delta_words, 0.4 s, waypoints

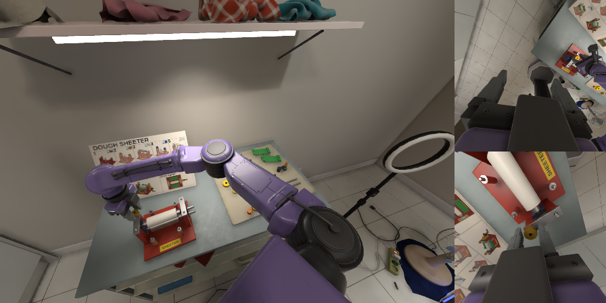R -354 560 275, 1 100 0, -4 0 -100, 34. L -559 241 83, 0 100 0, 74 0 67, 94. Base. Head -42 42. Camera 715, 0 67 74, 100 0 0

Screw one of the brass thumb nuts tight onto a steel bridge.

R right 0 ccw 1 close 31 L right 1 B500500500 E500500
